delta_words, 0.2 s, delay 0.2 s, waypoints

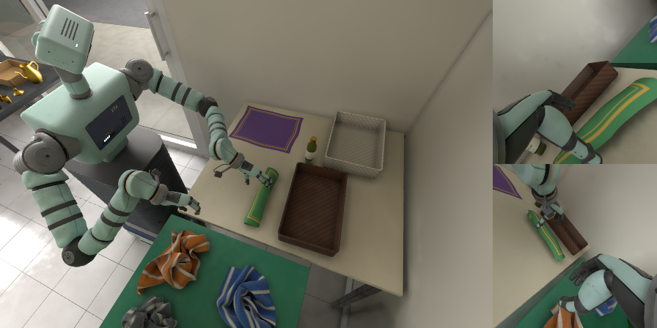R -238 706 355, 14 99 -3, 98 -14 -17, 31, tips 13 17 104, 17 61 106, 3 61 105. L -4 762 483, 28 95 -12, -88 30 37, 81, tips 13 10 104, 18 -85 105, 4 -88 106. Base. Camera 838, -5 79 61, 100 7 0

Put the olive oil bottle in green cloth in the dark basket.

R away 1 tipaway 0 open 1t500500500i501499500m500499500 L right 17 down 19 near 6 tipaway 1 tipleft 3 close 10t500493501i500504500m499506500 B500500500
